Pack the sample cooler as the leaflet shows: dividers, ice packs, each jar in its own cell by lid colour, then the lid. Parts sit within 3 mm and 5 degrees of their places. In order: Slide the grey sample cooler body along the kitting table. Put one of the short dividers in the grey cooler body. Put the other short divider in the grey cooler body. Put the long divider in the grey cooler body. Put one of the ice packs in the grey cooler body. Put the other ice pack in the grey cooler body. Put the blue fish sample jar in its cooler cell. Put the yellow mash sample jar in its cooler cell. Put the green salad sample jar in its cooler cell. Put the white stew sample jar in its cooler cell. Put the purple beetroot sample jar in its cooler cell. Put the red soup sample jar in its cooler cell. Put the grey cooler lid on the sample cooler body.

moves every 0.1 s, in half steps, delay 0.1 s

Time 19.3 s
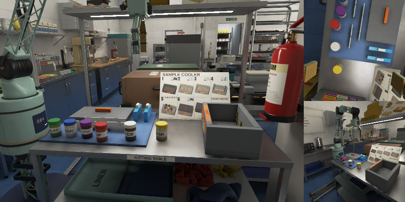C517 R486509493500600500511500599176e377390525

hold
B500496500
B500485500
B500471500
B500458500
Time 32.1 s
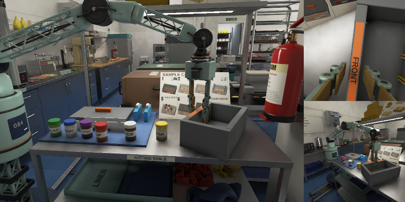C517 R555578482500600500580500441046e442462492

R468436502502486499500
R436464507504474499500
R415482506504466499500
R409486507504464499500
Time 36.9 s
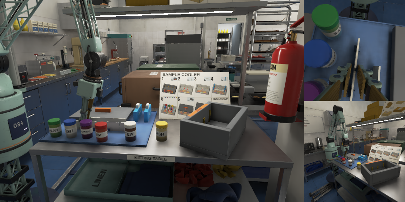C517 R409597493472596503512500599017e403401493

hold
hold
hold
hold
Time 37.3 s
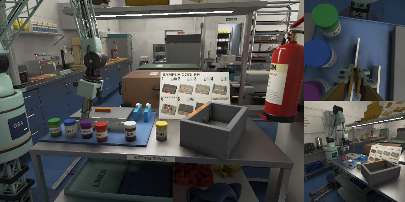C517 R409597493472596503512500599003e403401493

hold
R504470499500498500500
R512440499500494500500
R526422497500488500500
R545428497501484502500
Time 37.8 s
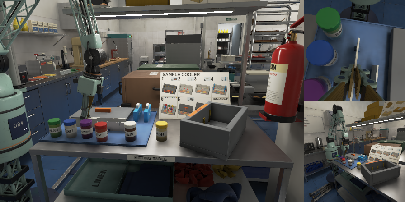C517 R410591493472596503510500599003e398397494

R563436494499476504500
R575446493499470502500
R589458493498464501500
R595466492500462500500
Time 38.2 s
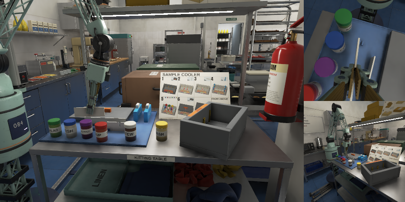C517 R422577492472596498494500600003e392390497

R597478491500460500500
R597486491499462498500
R597490493497462497500
R597492493497460497500
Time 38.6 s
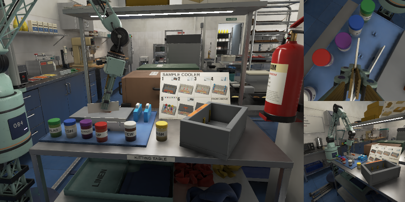C517 R441571490472596492467499594003e396394501

R597492491499460496500
R597494491499460496500
R597494491499460496500
R597494493499460496500
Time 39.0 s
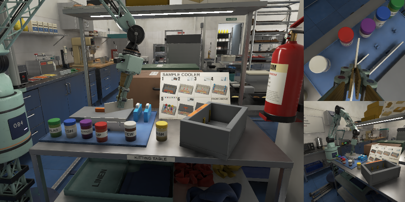C517 R462569488476596484442498581003e403400503

R599494493499460496500
R599494491499460496500
R597494491498460494500
R597494491498460494500
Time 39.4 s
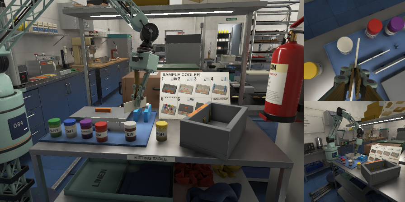C517 R482567487481596479421498561003e410408505

R599494491498460494500
R599494491499460496500
R597494493499460496500
R597494493498460494500
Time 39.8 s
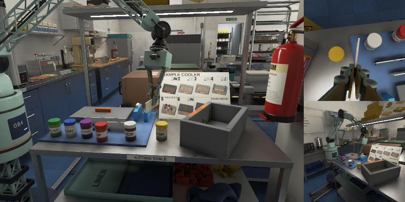C517 R502565485488596475407498536003e416415506

R599494491498460494500
R599494491498460494500
R599494493498460494500
R597494493498460494500
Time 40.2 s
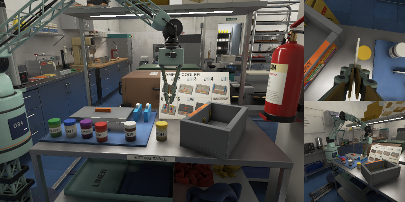C517 R523563483495596473400498509003e423425506

R599494491499460496500
R599494491501460496500
R599496491500460494500
R599496491500460494500
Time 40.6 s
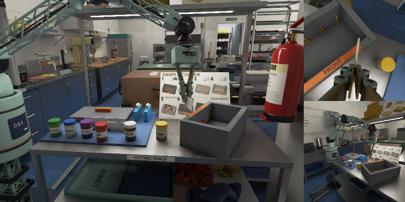C517 R543562482502596473402497481003e431437505

R599500491498460494500
R599504491498460494500
R597508491498462494500
R591510493500464494500
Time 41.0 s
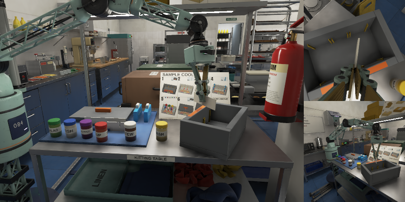C517 R563561480510597476411498454003e439454503

R575522495500470494500
R552528495498478494500
R530522496498488494500
hold
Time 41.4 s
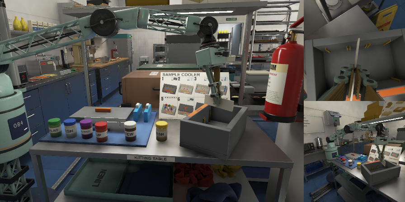C517 R578564479516597479423499436003e446476501

R504498499
hold
hold
hold
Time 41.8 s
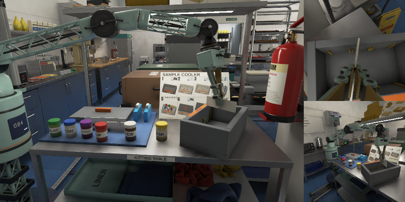C517 R579565479518596479424500435003e446475501

hold
R499518502500498500500
R499534502498494501500
R499540502498484499500
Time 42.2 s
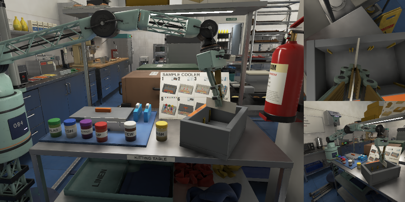C517 R579567479518596479425500434003e446475501

R498532501499476498500
R498522499502472499500
R499526498502474499500
R499530498502482499500
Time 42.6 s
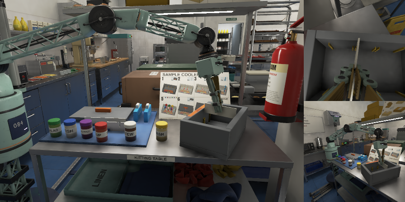C517 R579575479521596482437499422003e445471500

R500530500502490499500
R501536502
R500538500
R502542499499500498500
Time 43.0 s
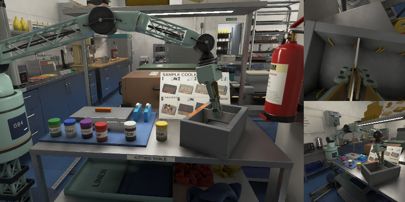C517 R579582479522596484443500418003e445472498

R500548500
R500552500
R500542500
R500522500
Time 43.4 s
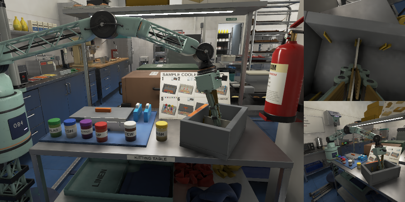C517 R579592479523596484443500418003e446477498

hold
R500502500
hold
R500502500500500500512
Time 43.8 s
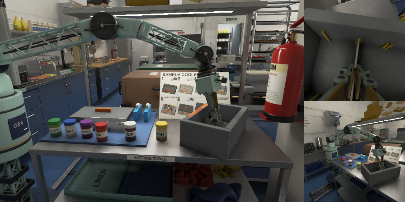C517 R579593479523596484443500418003e447478498

hold
hold
hold
hold
hold
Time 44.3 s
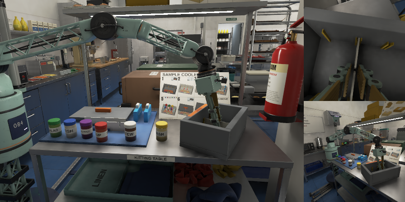C517 R579594479523596484443500418018e447478498

R498466501500502500500
R494434502500504500500
R484406502500508500500
R473410501501516502500
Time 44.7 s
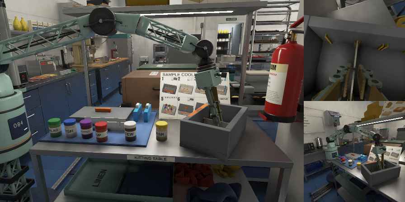C517 R578584479523596483441500419018e445473499

R459418500501526504500
R447422502501532504500
R443440503501536504500
R439458504502540506500
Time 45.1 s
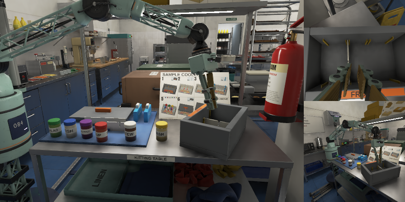C517 R569568480520596480427501432018e440456500

R438474502502540506500
R436482502502540506500
R436486502502540506500
R439492504502540506500
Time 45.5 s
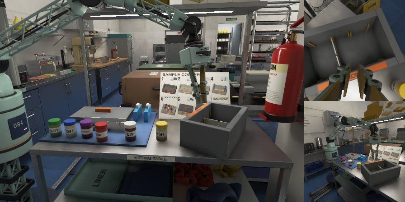C517 R556562480513596477410502456018e434443502

R439498504502538506500
R439500504503538505500
R439506504503540505500
R438508502503540505500
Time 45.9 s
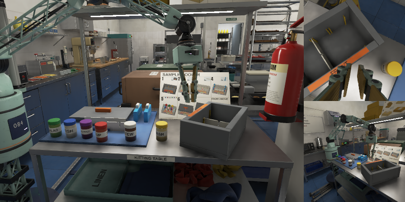C517 R543561481506597477402502482018e430435503

R437506504503540503500
R437506504503540503500
R439506504503540503500
R439506504503538503500
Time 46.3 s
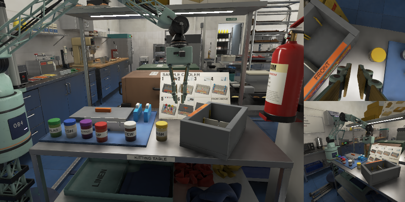C517 R532562482500597477400502508018e425428503

R438508502503538503500
R439506504503540503500
R439506504503540503500
R439506504503538503500
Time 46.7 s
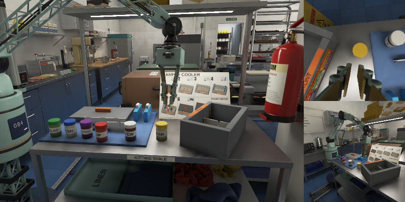C517 R517564483494598480408502539018e421422502

R439506504503538503500
R439508504503540503500
R438506502503540503500
R438504502502538501500
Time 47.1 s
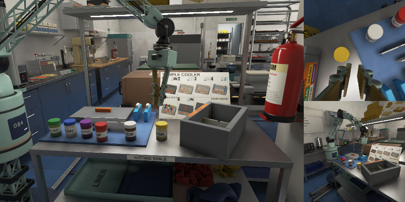C517 R504565483489598484422501563018e417416501

R441506503504538501500
R441506503504538501500
R441506503502538501500
R439506504502540501500
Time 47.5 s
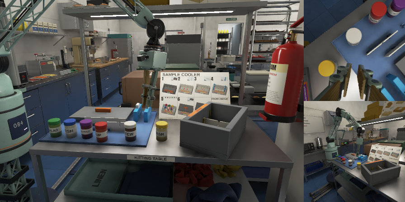C517 R491566484487599489443501582018e411410499

R439506504502540501500
R438506502502538501500
R441508503502538501500
R439508504502538501500
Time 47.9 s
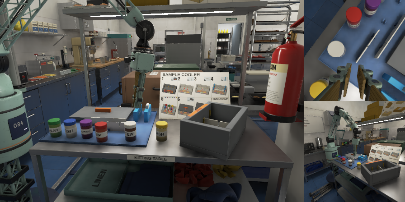C517 R480567485485599494465501594018e406404497

R441510503502538499500
R441512505502538499500
R439516504500536500500
R445520502501534502500
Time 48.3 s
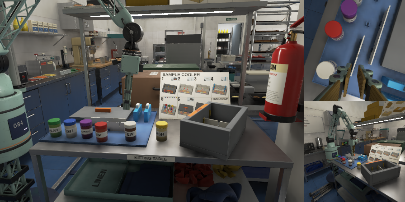C517 R466570486486599499497500600018e400398495

R455524501502528501500
R471526501502520499500
R484518502501510502500
hold
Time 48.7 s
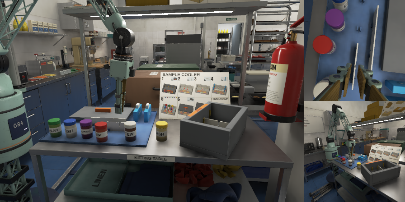C517 R457575486487599502515500599018e398397493

hold
hold
R501528502500496500500
R501556504500494500500
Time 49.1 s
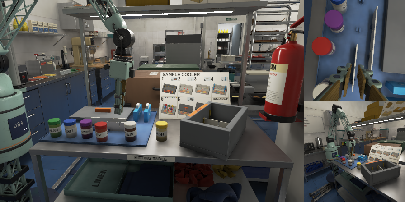C517 R457576486486599502515500599018e399397493

R501576504500494500500
R499574502
R500566500
R500554500
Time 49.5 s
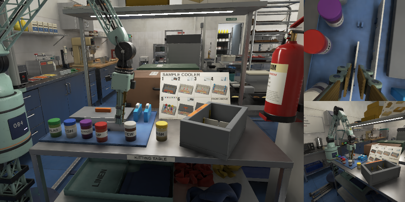C517 R457589487485599502512500599018e407406492

R498530501
hold
hold
R500500500500500500482
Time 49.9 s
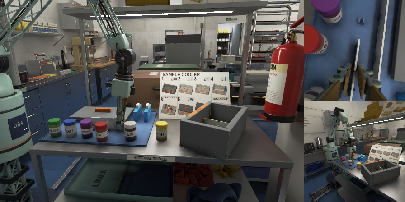C517 R457597487486599502512500599018e411410492

hold
hold
hold
hold
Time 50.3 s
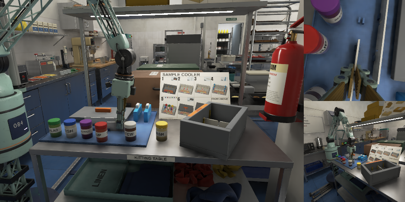C517 R457597487486599502512500599003e411410492

hold
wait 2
R506470498500498500500
R512440497500494500500
R524422496500486500500
